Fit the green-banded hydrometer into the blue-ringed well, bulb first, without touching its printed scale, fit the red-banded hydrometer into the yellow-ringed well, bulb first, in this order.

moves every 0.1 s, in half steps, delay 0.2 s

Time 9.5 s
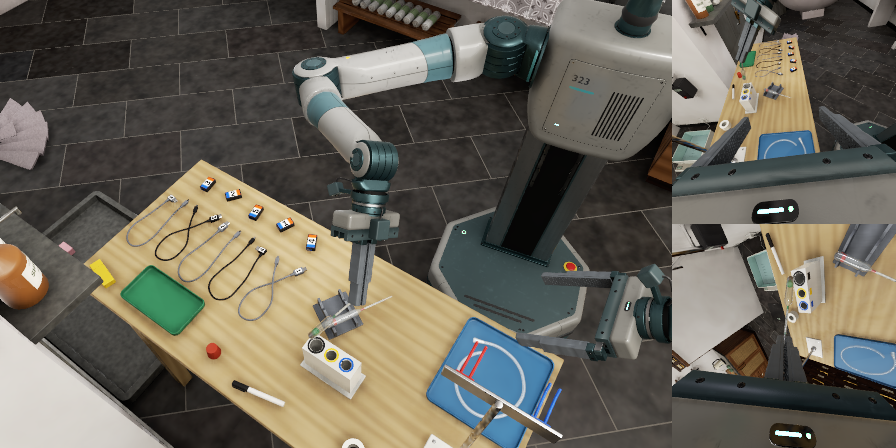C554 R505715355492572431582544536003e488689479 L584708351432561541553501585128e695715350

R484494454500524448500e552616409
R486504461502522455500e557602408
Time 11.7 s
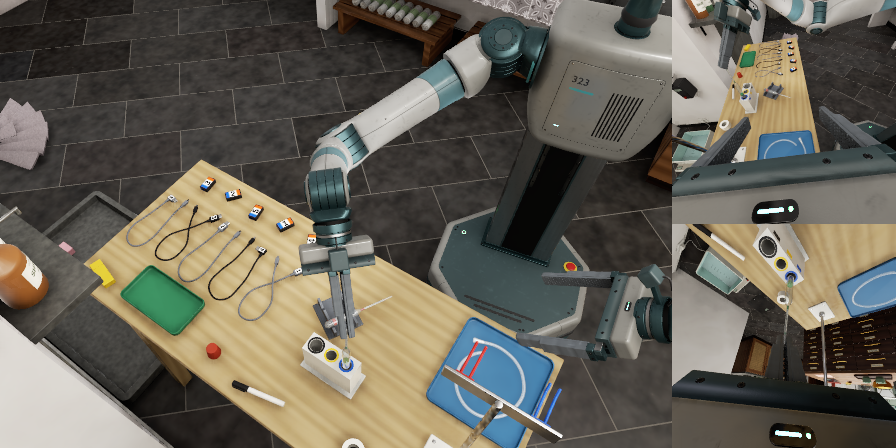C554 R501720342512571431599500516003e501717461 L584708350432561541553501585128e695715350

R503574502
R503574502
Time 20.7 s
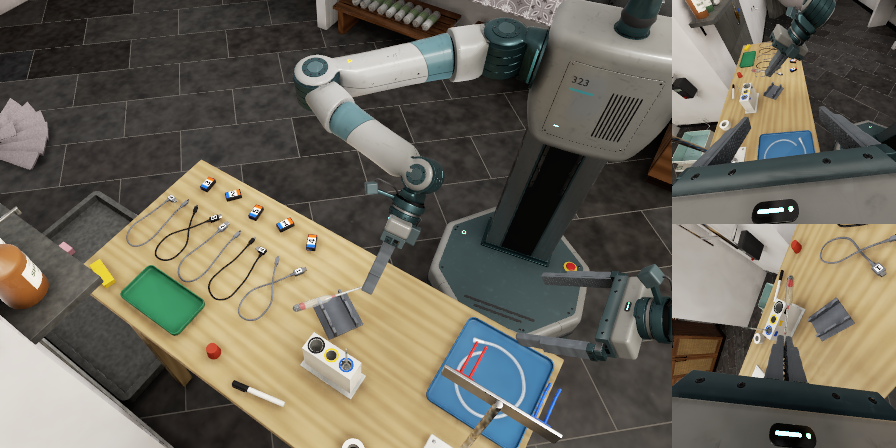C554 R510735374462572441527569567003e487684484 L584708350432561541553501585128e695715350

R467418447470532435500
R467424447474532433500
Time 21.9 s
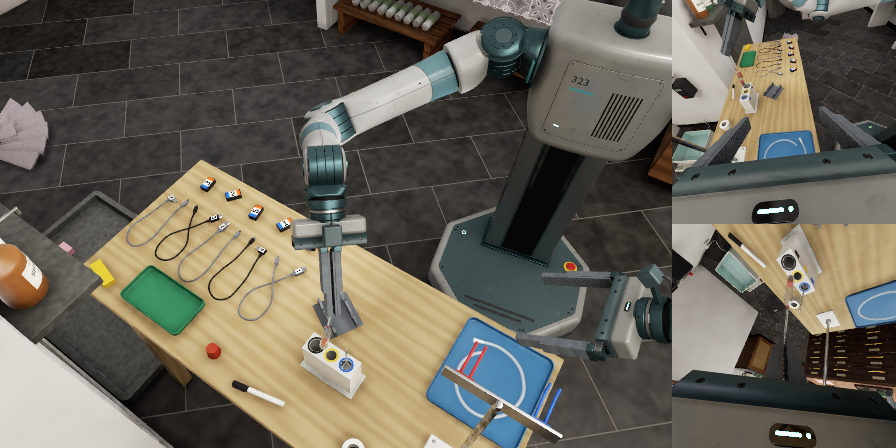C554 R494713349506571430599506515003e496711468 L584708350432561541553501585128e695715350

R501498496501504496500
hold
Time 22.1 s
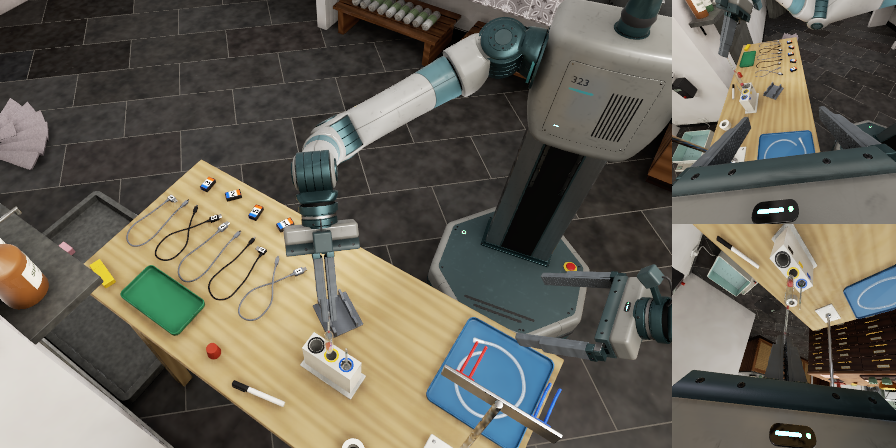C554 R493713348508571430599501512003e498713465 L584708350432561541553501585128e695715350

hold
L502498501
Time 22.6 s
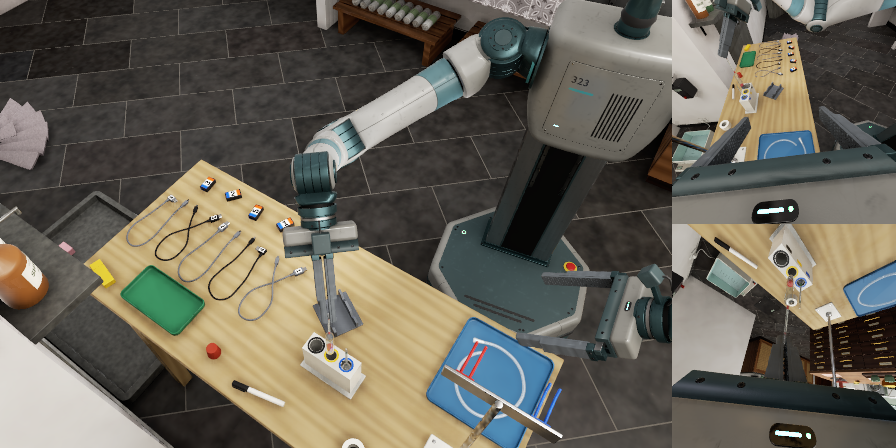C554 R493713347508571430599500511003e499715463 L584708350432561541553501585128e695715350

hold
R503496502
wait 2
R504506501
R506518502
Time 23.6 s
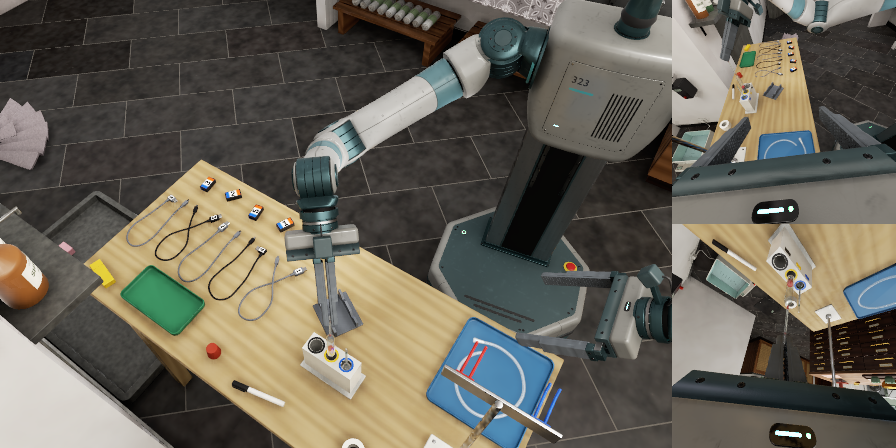C554 R494718348508571430599500511003e499717465 L584708351432561541553501585128e695715350

R503566502
R503574502
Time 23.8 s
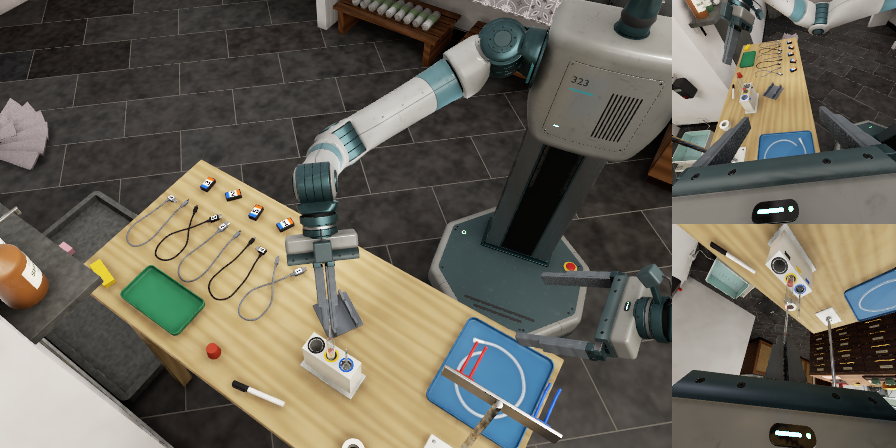C554 R494722348508571430599500511003e500720466 L584708351432561541553501585128e695715350

R502572501
R502562501
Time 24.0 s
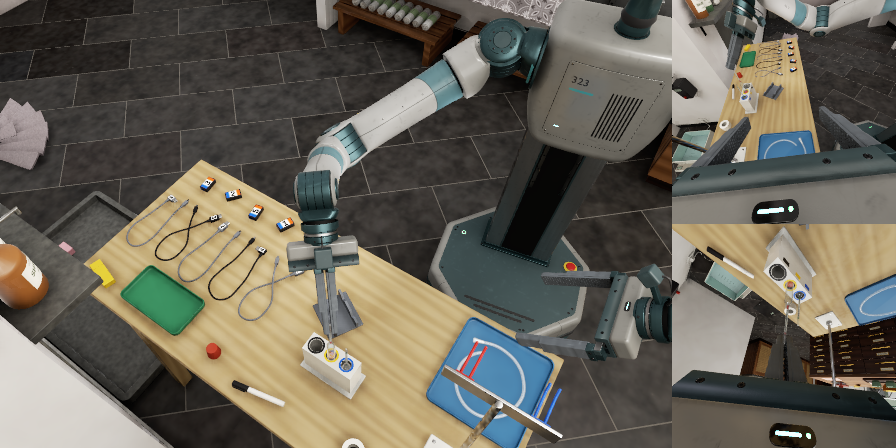C554 R494727348508571430599500511003e500721467 L584708351432561541553501585128e695715350

R502546501
R503532502
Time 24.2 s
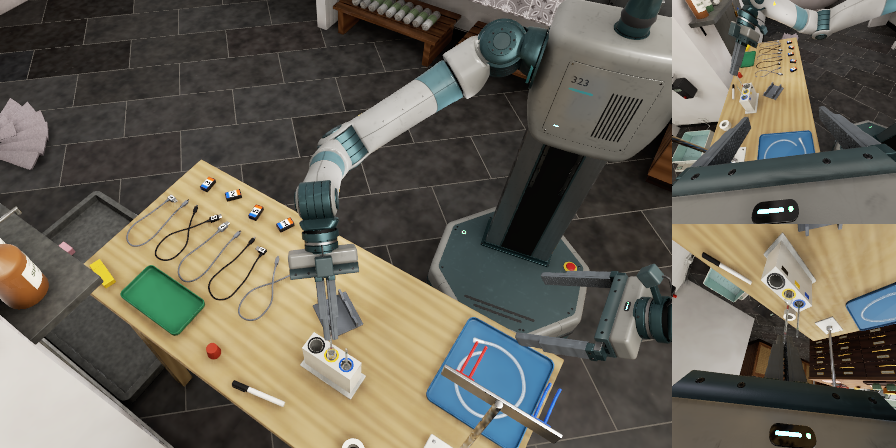C554 R494734348508571430599500511003e501725469 L584708351432561541553501585128e695715350

R503518502
R503510502
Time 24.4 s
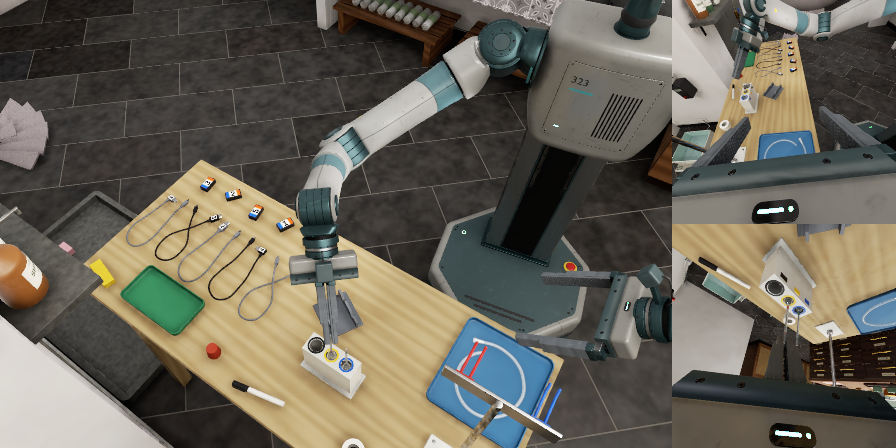C554 R494739348508571430599500511003e502728471 L584708351432561541553501585128e695715350

hold
R503502500
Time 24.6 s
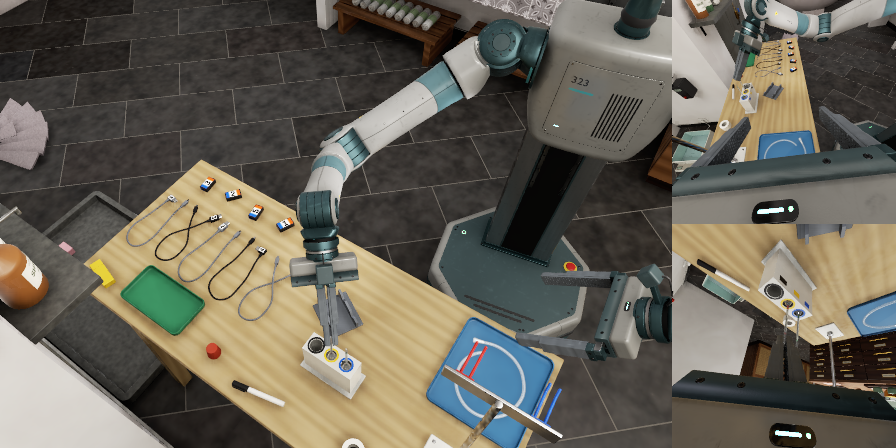C554 R494740348508571430599500511003e503728471 L584708351432561541553501585128e695715350

hold
hold
R502500501500500500521
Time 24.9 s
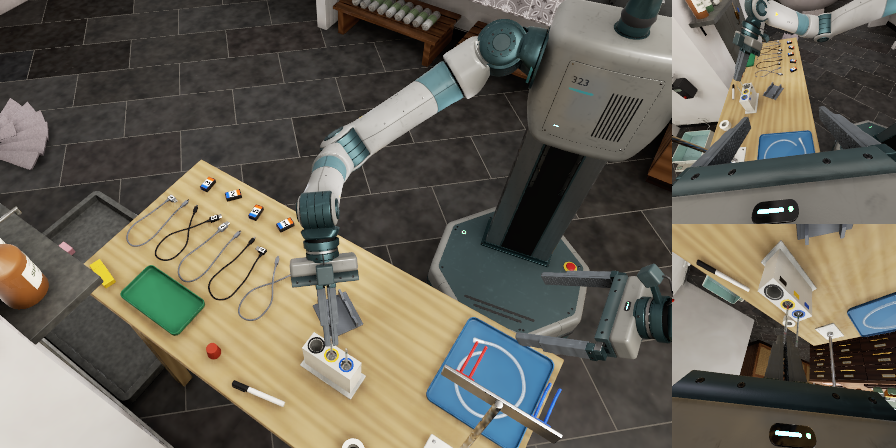C554 R494740348508571430599500511003e503728471 L584708351432561541553501585128e695715350

R502498501
hold
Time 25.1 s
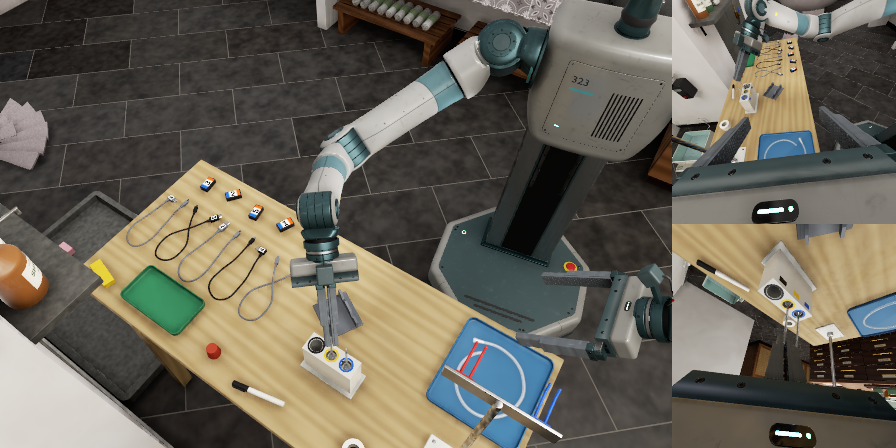C554 R494740348508571430599500511008e503728471 L584708351432561541553501585128e695715350

R503492502
R503484507
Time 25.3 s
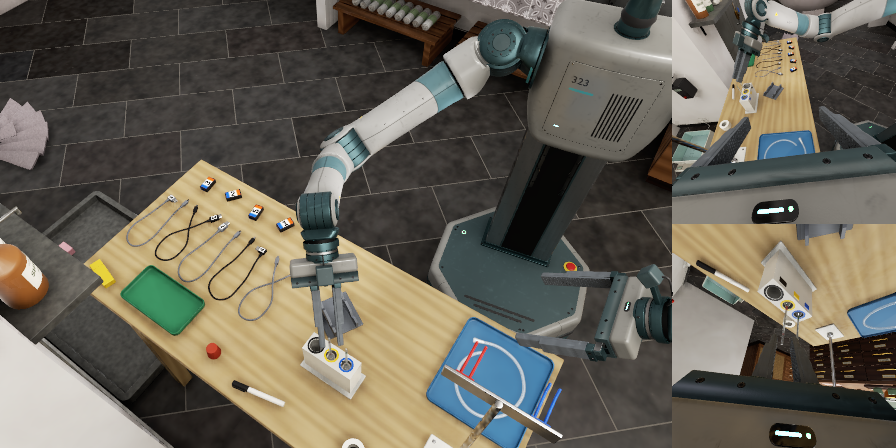C554 R493741348508571430599500511024e503728471 L584708350432561541553501585128e695715350

R502474511
R501458520
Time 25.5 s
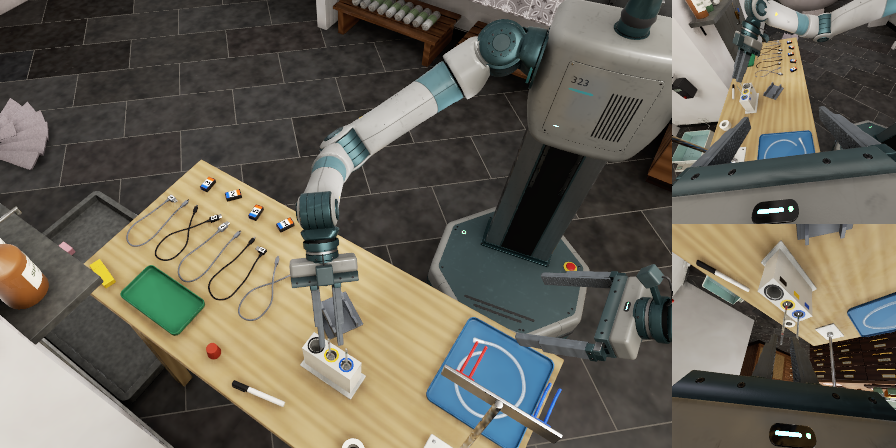C554 R494740348508571430599500511024e503728471 L584708351432561541553501585128e695715350

R500444532500500500516
R498432545
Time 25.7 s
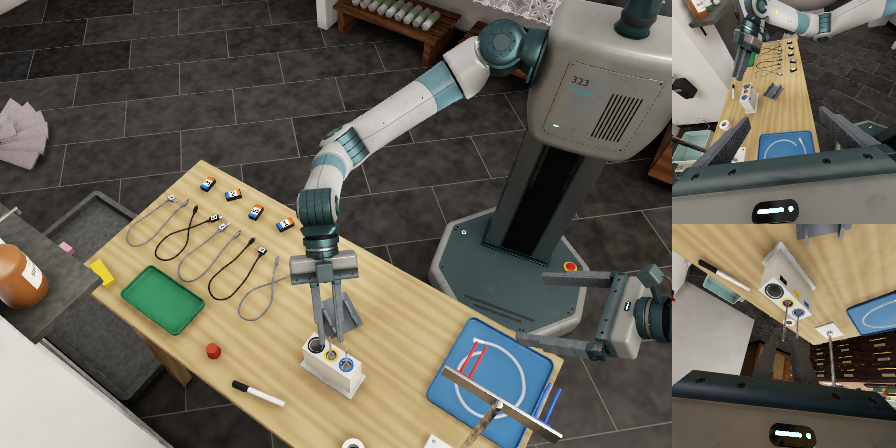C554 R494737349508571430599500511024e502727472 L584708351432561541553501585128e695715350

R495424555500500500535
R497430557e487482518
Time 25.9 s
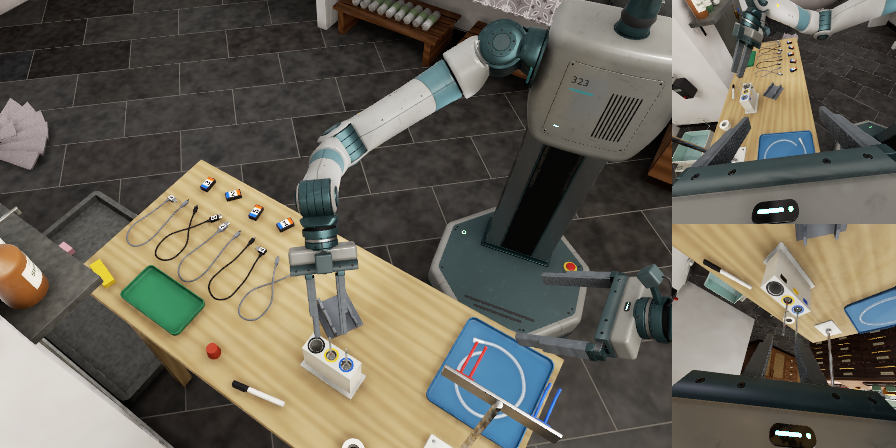C554 R493733351508571430599500511040e501726472 L584708350432561541553501585128e695715350

R496440554500500500510e496496509
R500458542e503504500
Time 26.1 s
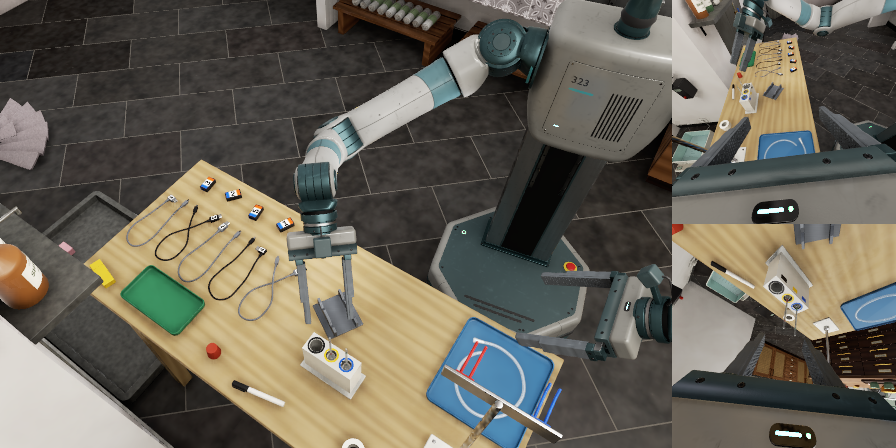C554 R492725358507571430599500511075e498722476 L584708351432561541553501585128e695715350

R499472529e502504497
R501484516
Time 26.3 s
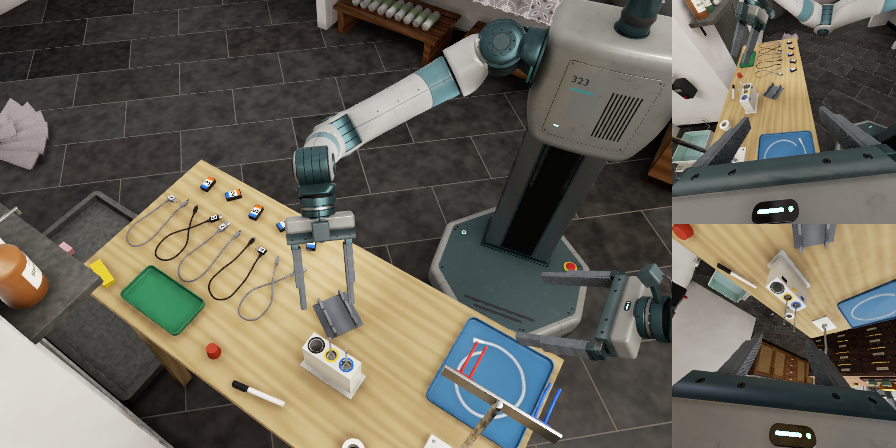C554 R492722361508571430599500511080e498723477 L584708351432561541553501585128e695715350

hold
hold
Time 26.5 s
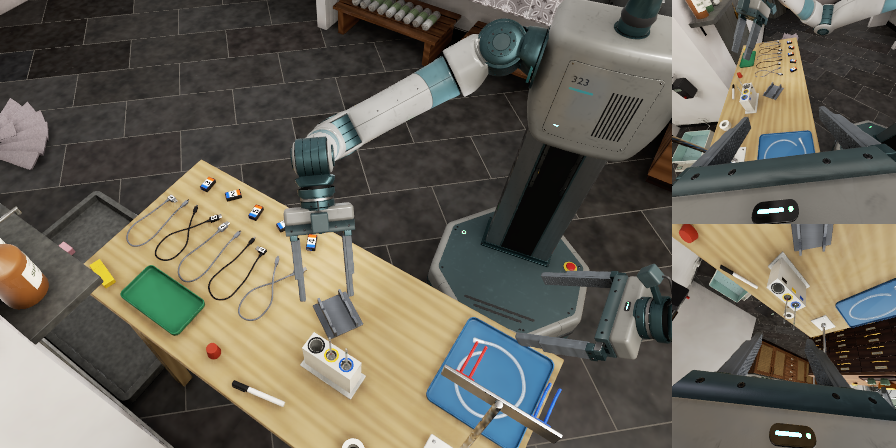C554 R492719363508571430599500511080e498723477 L584708351432561541553501585128e695715350

hold
hold
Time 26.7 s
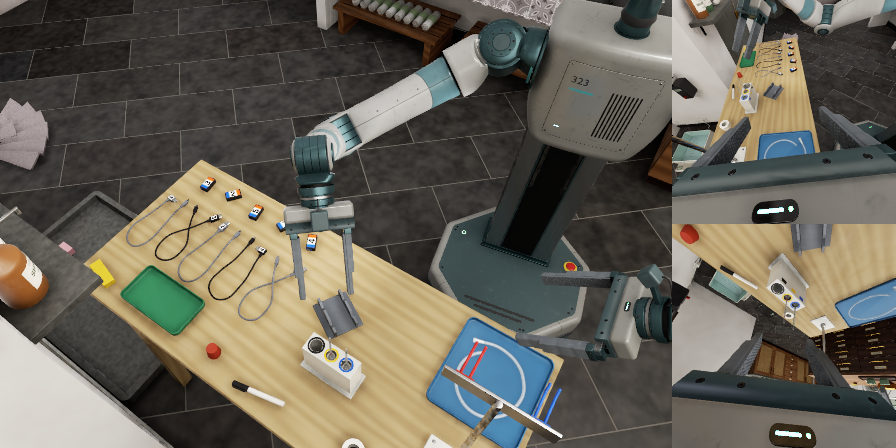C554 R492719364508571430599500511080e498723477 L584708350432561541553501585128e695715350

hold
hold
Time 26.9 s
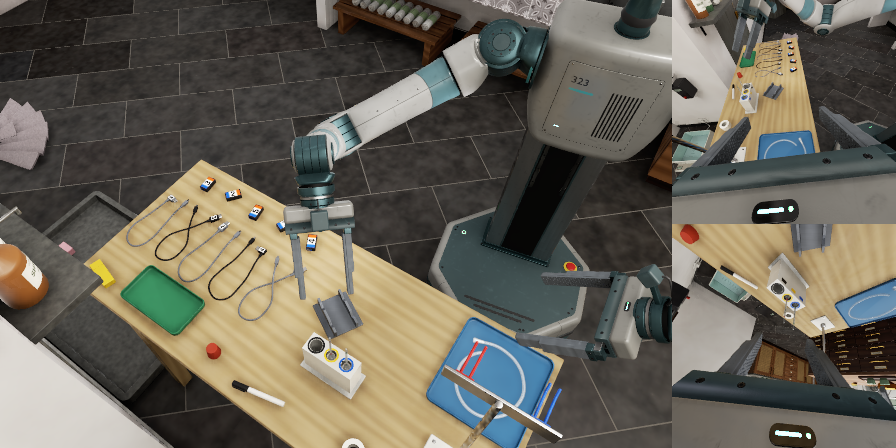C554 R492719364508571430599500511080e498723477 L584708351432561541553501585128e695715350

hold
hold
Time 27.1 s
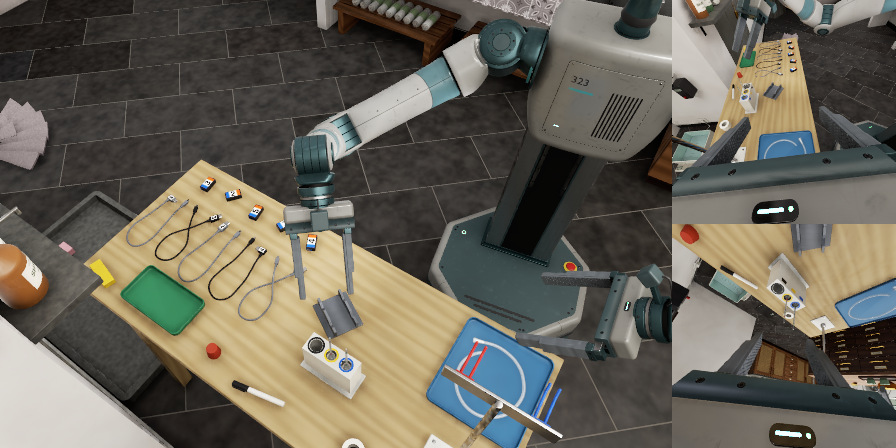C554 R492719364508571430599500511080e498723477 L584708351432561541553501585128e695715350

hold
hold
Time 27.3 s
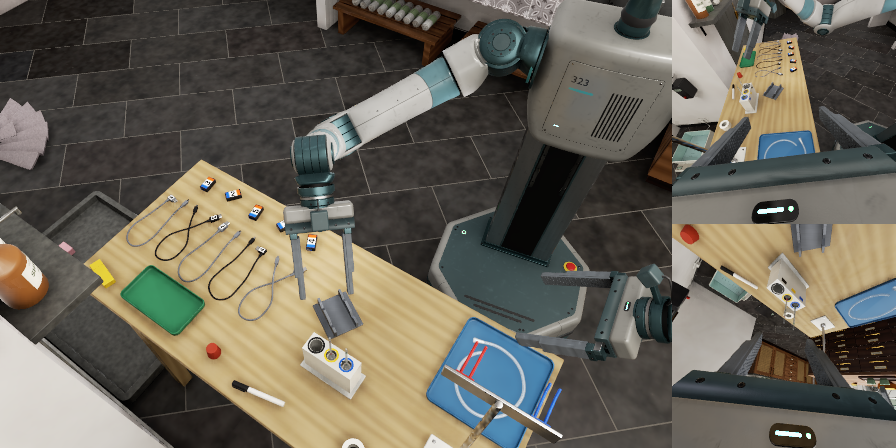C554 R492719364508571430599500511080e498723477 L584708351432561541553501585128e695715350

done
